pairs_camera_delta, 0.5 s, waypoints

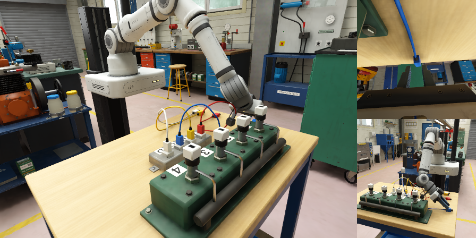R 298 -7 822, 55 40 73, -72 -23 66, 26. Base. Camera 357, -5 -93 -38

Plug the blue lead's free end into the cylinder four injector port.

position x=+3 y=+16 z=+15 rotation rx=+1.6 ry=-1.0 rz=-1.7 | base forward=+0 left=+0 turn_left=+0.0
